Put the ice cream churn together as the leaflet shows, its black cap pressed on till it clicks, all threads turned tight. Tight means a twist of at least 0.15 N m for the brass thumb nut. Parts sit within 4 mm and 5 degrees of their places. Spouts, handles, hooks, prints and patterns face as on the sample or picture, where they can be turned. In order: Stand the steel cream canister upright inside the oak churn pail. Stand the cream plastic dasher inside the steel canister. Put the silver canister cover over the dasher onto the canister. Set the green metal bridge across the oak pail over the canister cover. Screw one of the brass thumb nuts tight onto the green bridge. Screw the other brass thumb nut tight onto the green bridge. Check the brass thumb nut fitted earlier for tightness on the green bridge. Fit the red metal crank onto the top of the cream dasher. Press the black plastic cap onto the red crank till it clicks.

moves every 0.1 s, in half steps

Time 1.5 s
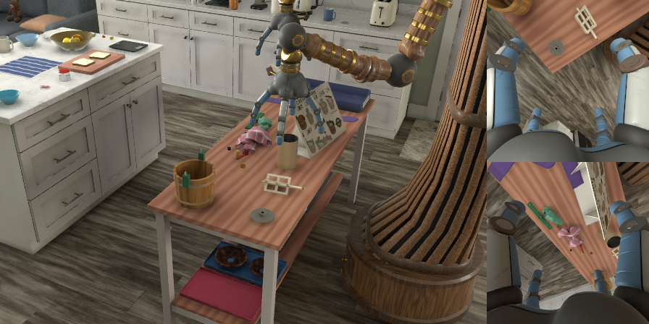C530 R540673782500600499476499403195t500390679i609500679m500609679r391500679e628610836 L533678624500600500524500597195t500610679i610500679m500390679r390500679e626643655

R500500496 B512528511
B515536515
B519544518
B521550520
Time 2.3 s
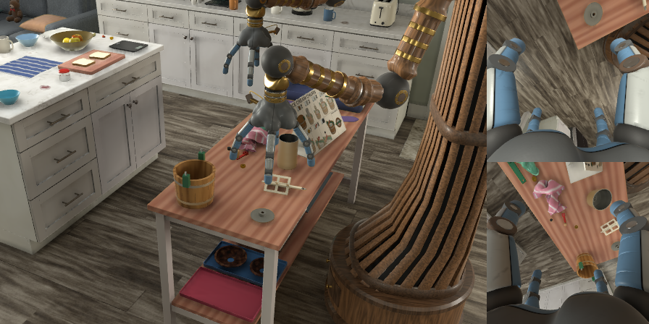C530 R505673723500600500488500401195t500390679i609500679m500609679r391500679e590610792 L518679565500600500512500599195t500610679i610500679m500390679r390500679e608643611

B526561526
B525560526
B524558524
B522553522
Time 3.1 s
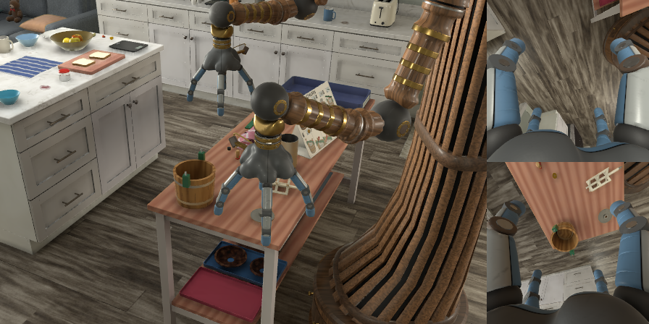C530 R479673660500600500500500400195t500390679i609500679m500609679r391500679e553610737 L512679505500600500500500600195t500610679i610500679m500390679r390500679e595643561

B507516507
B503507503
hold
hold
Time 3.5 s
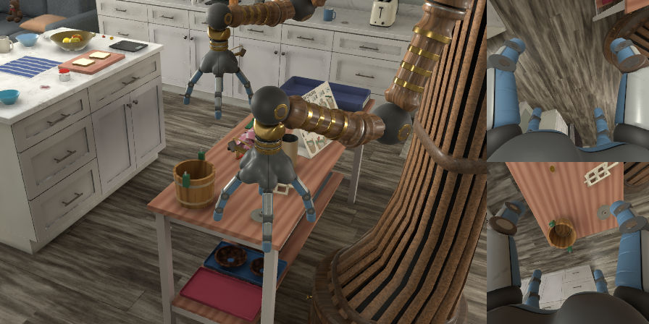C530 R478673656500600500501500400195t500390679i609500679m500609679r391500679e550610732 L512679501500600500499500600195t500610679i610500679m500390679r390500679e595643556

hold
hold
hold
hold
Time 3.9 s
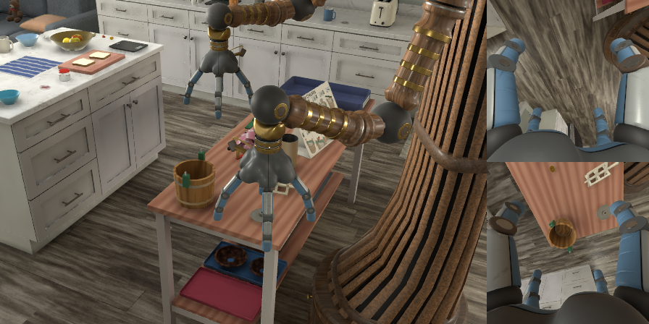C530 R478673656500600500501500400195t500390679i609500679m500609679r391500679e550610732 L512679501500600500499500600195t500610679i610500679m500390679r390500679e594643556

hold
hold
hold
hold
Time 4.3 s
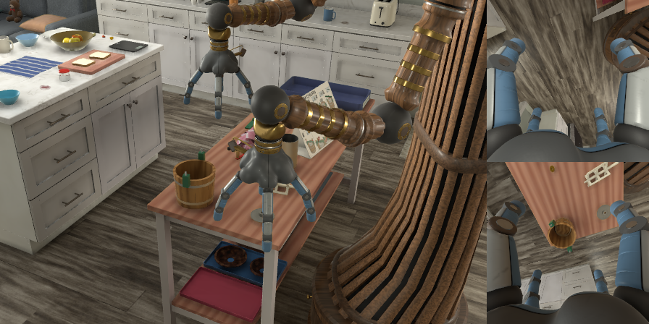C530 R478673656500600500501500400195t500390679i609500679m500609679r391500679e550610732 L512679501500600500499500600195t500610679i610500679m500390679r390500679e594643556

R502498500 L502502500
Re494504497 L502508500e494506499
Re492508499 L502512500e494514499
Re492510501 L502514502e494518497
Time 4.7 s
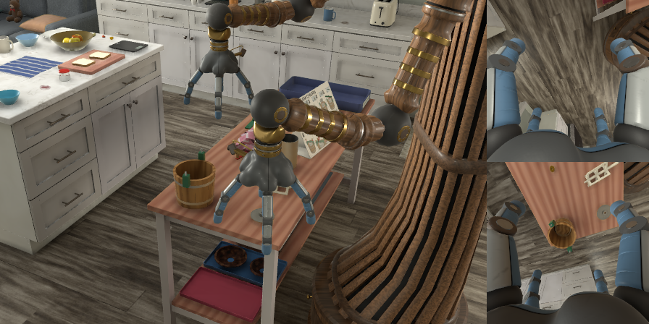C530 R478673656500600500501500400195t500390679i609500679m500609679r391500679e550611732 L512681501500600500499500600195t500610679i610500679m500390679r390500679e594645556

R502496502e490512500 L502518502e494520497
Re490516498 L502524500e494524499
Re490518498 L502526500e494528499
Re488520500 L502530500e496532497
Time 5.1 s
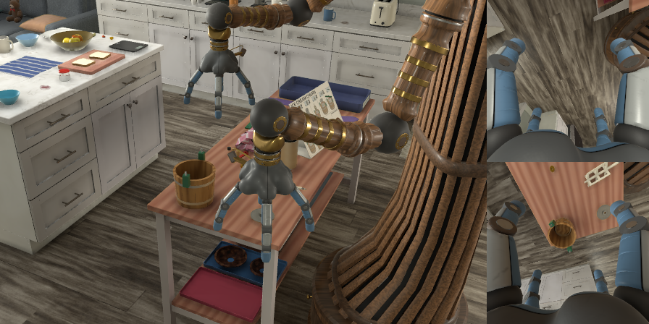C530 R478673656500600500501500400195t500390679i609500679m500609679r391500679e549615732 L512687501500600500499500600195t500610679i610500679m500390679r390500679e594650556

Re486522500 L502534500e496536497
Re486522500 L502536502e494538499
Re486524500 L502536502e494538499
Re486524500 L502540500e496540499
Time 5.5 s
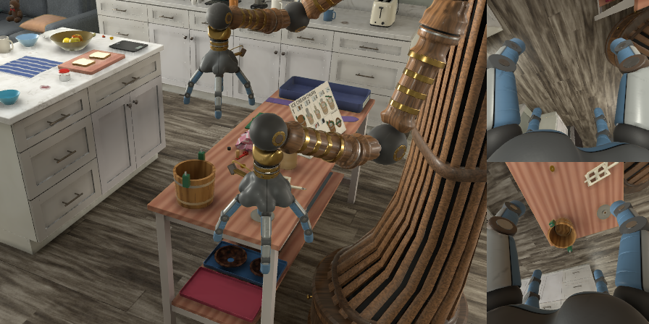C530 R478673656500600500501500400195t500390679i609500679m500609679r391500679e546620733 L512696501500600500499500600195t500610679i610500679m500390679r390500679e594658556

Re484524500 L502542500e496540499
Re484524498 L502542502e496540499
R502498500e484524498 L504542503e496540499
Re484522498 L504540501e496540499
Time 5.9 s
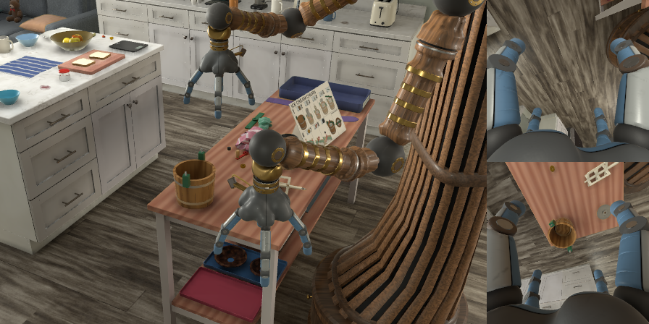C530 R478673656500600500501500400195t500390679i609500679m500609679r391500679e544626734 L512706501500600500499500600195t500610679i610500679m500390679r390500679e594668556

Re484522498 L502540500e496540497
Re484522498 L502538500e496540497
Re484522498 L502538500e494540499
Re484522498 L502534502e494540499
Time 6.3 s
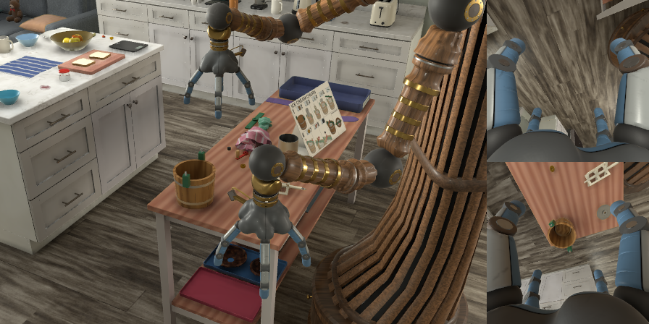C530 R478673656500600500501500400195t500390679i609500679m500609679r391500679e541632734 L512715501500600500499500600195t500610679i610500679m500390679r390500679e594677556

Re486522498 L502532502e494538497
Re488518496 L502528500e494532497
Re490514496 L502524500e494526499
R502500502e490510496 L502522500e496520499
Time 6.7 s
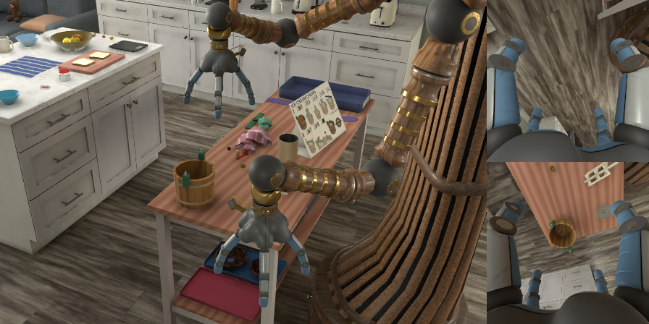C530 R478672656500600500501500400195t500390679i609500679m500609679r391500679e539636734 L512721501500600500499500600195t500610679i610500679m500390679r390500679e594684556

Re492508497 L502518500e496516499
Re494508497 L502514500e496512499
L502508502e496510499
hold
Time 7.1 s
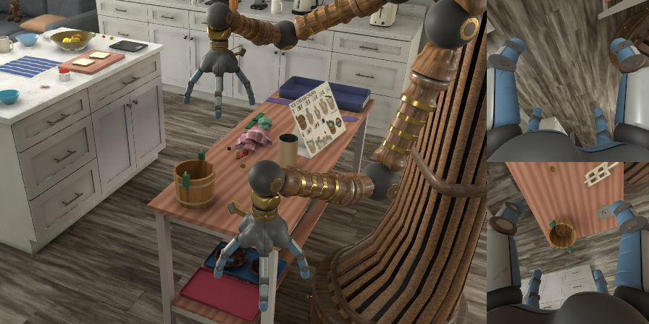C530 R478673656500600500501500400195t500390679i609500679m500609679r391500679e538638734 L512724501500600500499500600195t500610679i610500679m500390679r390500679e594688556

R502500500 L502500500
hold
hold
R502496500
R502484500t500506500i494500500m500494500r506500500e489476508
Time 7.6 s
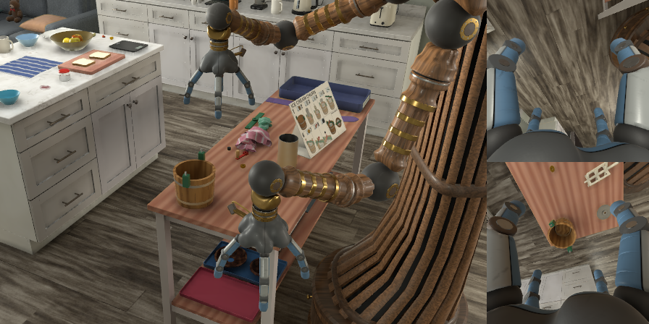C530 R478672656500600500501500400195t500390679i609500679m500609679r391500679e538638734 L512724501500600500499500600195t500610679i610500679m500390679r390500679e594688556

R506472503t500512500i489500500m500489500r511500500e483456520
R518472515t500511500i489500500m500489500r511500500e491454535
R534482528500498500500t500509500i491500500m500491500r509500500e505462549
R552498544500494500500i496500500m500496500r504500500e521460572
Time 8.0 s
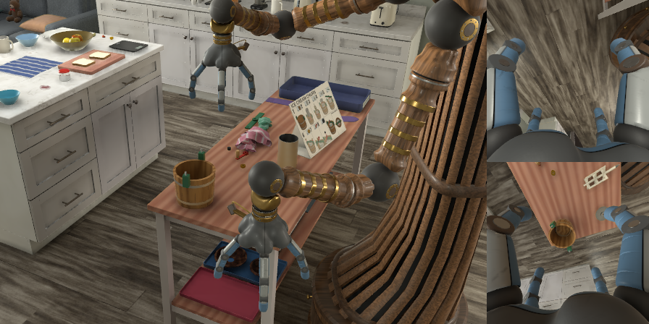C530 R481668659500600500502500400174t500403679i597500679m500597679r403500679e536629742 L512724501500600500499500600195t500610679i610500679m500390679r390500679e594688556

R566512557498492500500t500499501i497500501m500497501r503500501e532444592
R575524564498492498500t500507502i480500502m500480502r520500502e541436599
R579532565498492498500t500499499i499500499m500499499r501500499e548438594
R579536565498492498500t500505500i493500500m500493500r507500500e558468580
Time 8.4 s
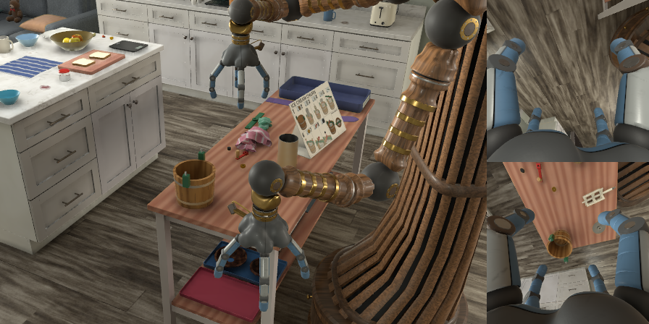C530 R497672671499600500508500400157t500408681i585500681m500585681r415500681e546616763 L512724501500600500499500600195t500610679i610500679m500390679r390500679e594688556

R579540565500490498500t500498498i510500498m500509498r490500498e569504565
R577544563500490498500i506500499m500506499r494500499e574522556
R576546560500490498500
R574548558500490498500t500499500
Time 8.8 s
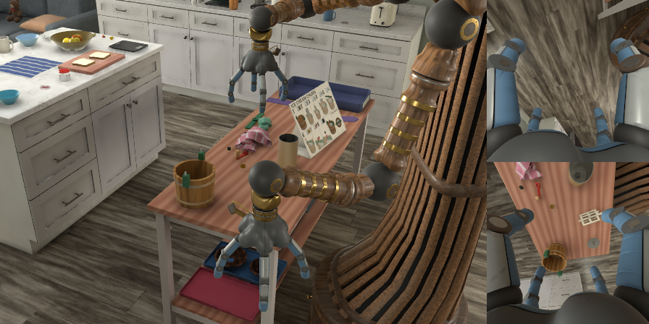C530 R513682685499600500515500401167t500406679i593500679m500593679r407500679e563619777 L512724501500600500499500600195t500610679i610500679m500390679r390500679e594688556

R572550558500490498500
R570552555500492498500
R569556553500492498500
R565562551500492498500
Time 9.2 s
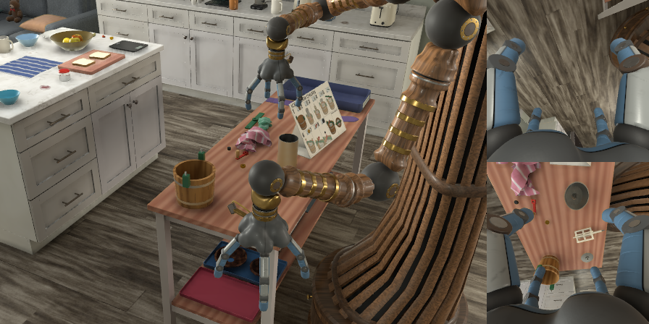C530 R528694698500600499522500402168t500406679i594500679m500594679r406500679e583623787 L512724501500600500499500600195t500610679i610500679m500390679r390500679e594688556

R563566550502494500500
R559570548502496500500e588524518
R552574542500496500500e582526509
R540574530
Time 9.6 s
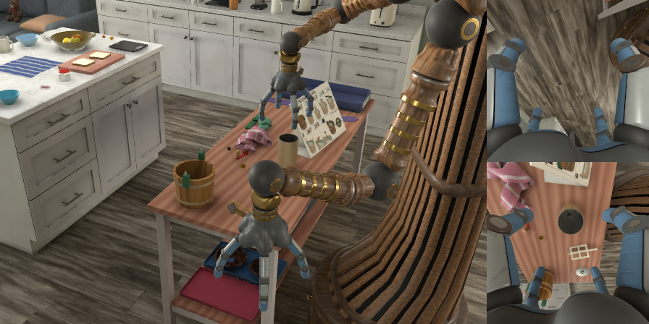C530 R541710708500600500526500404168t500406679i594500679m500594679r406500679e603627791 L512724501500600500499500600195t500610679i610500679m500390679r390500679e594688556

R528568518500498500500
R515550508
R508530503
R504514501
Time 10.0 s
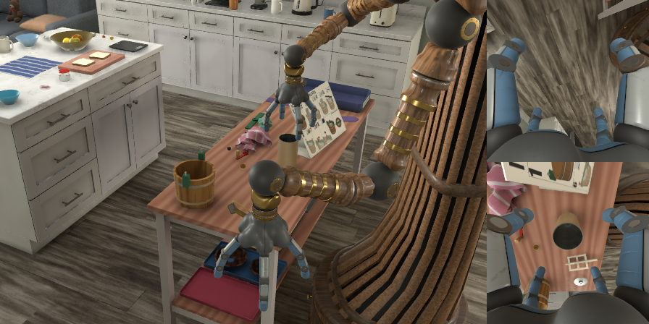C530 R545722711500600499527499404168t500406679i594500679m500594679r406500679e608630791 L512724501500600500499500600195t500610679i610500679m500390679r390500679e594688556

hold
hold
hold
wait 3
R502496498
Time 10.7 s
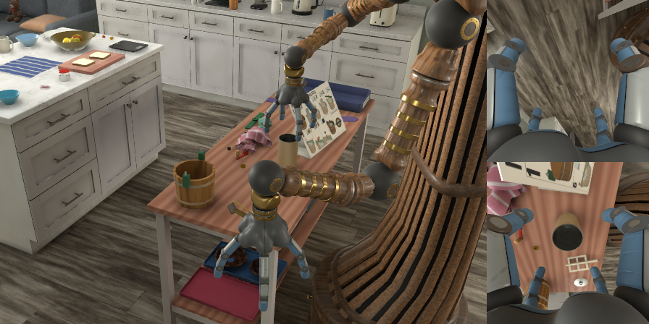C530 R545722711500600499527500404168t500406679i594500679m500594679r406500679e608630791 L512724501500600500499500600195t500610679i610500679m500390679r390500679e594688556

hold
hold
hold
R500516500502500498500
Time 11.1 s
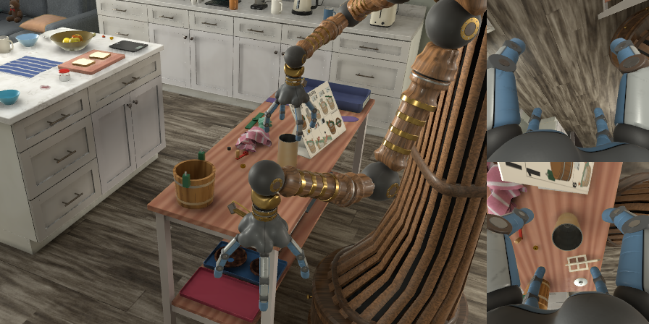C530 R545722711500600500527500404168t500406679i594500679m500594679r406500679e608630791 L512724501500600500499500600195t500610679i610500679m500390679r390500679e594688556

R500532500
R500544498
R502548498
R502540498
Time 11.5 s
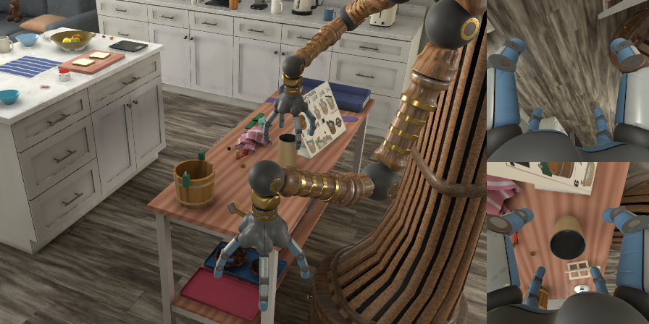C530 R544732711501600500527500404168t500406679i594500679m500594679r406500679e607634789 L512724501500600500499500600195t500610679i610500679m500390679r390500679e594688556

R502526498
R502514498
hold
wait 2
Rt500507500i495500500m500494500r505500500
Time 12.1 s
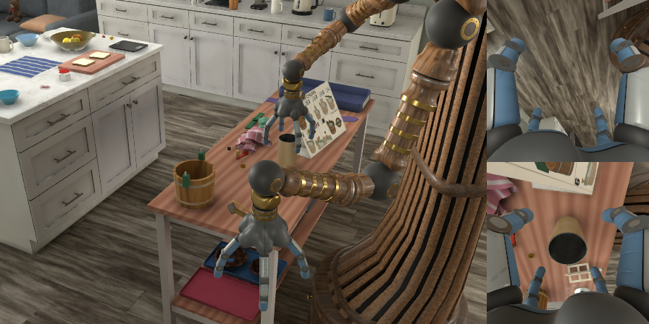C530 R545735711500600500527500404168t500406679i594500679m500594679r406500679e607635788 L512724501500600500499500600195t500610679i610500679m500390679r390500679e594688556

R500498500t500513500i489500500m500489500r511500500
Rt500512500i488500500m500488500r512500500
Ri488500500m500488500r512500500
Rt500503500i488500500m500488500r512500500
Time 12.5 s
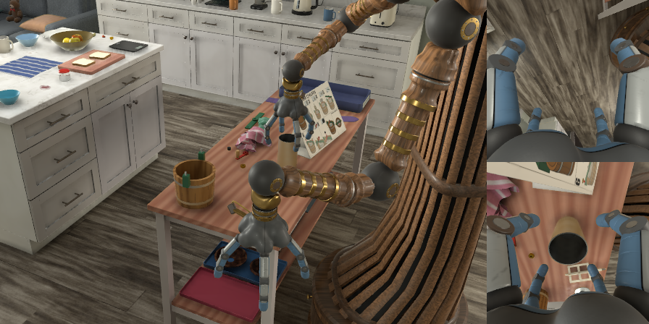C530 R544735711500600500527500404141t500419679i580500679m500580679r420500679e607635788 L512724501500600500499500600195t500610679i610500679m500390679r390500679e594688556

Rt500503500i488500500m500488500r512500500
Rt500505500i488500500m500488500r512500500
Rt500508500i488500500m500488500r512500500
Rt500509500i488500500m500488500r512500500
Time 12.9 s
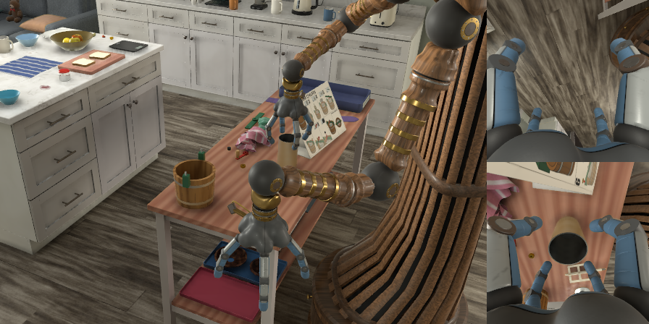C530 R544735711500600500527500404124t500424679i568500679m500567679r432500679e607635788 L512724501500600500499500600195t500610679i610500679m500390679r390500679e594688556

Rt500509500i488500500m500488500r512500500
Rt500511500i488500500m500488500r512500500
Rt500512500i488500500m500488500r512500500
Rt500512500i488500500m500488500r512500500
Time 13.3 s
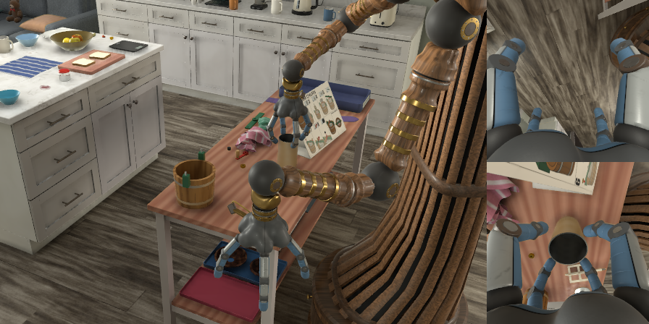C530 R544735711500600500527500404093t500439679i552500679m500552679r448500679e607635788 L512724501500600500499500600195t500610679i610500679m500390679r390500679e594688556

Rt500512500i488500500m500488500r512500500
Rt500512500i490500500m500494500r510500500
Rt500512500i500500499m500501500r500500499
Rt500512500i501501499r499501499
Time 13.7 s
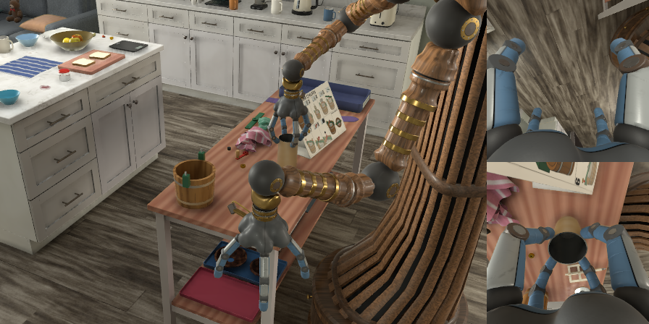C530 R544735711500600500527500404076t500452679i548500680m500548680r452500680e607635788 L512724501500600500499500600195t500610679i610500679m500390679r390500679e594688556

Rt500504498i487501496m500487496r513501496
Rt500510495i474500491m500472490r526500491
Rt500517492i464499485m500460483r537499485
Rt500519492i464501485m500463484r536501485
Ri465503485m500465485
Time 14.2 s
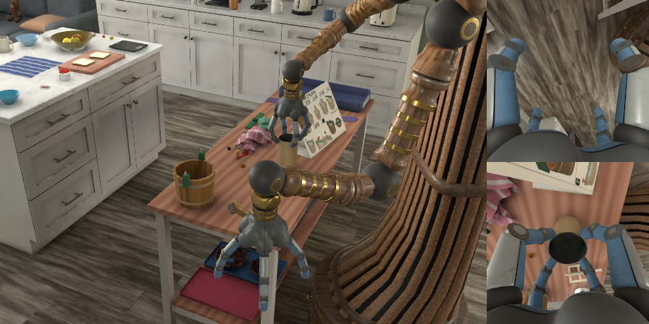C530 R544735711500600500527500404072t500453678i546498679m500545679r454498679e607635788 L512724501500600500499500600195t500610679i610500679m500390679r390500679e594688556

R502490500m500466485r535503485e504504499
R502478500e504498503
R497458495
R490438488
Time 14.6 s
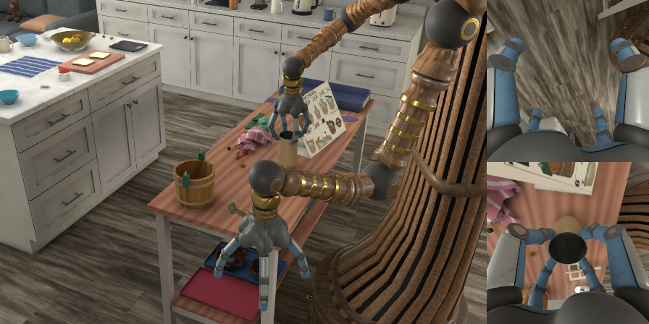C530 R544731711500600500527500404072t500454678i546499679m500545679r454499679e607634789 L512724501500600500499500600195t500610679i610500679m500390679r390500679e594688556

R475426478500498500500
R459424467500496500500
R446428457500496500500
R439434452500496500500
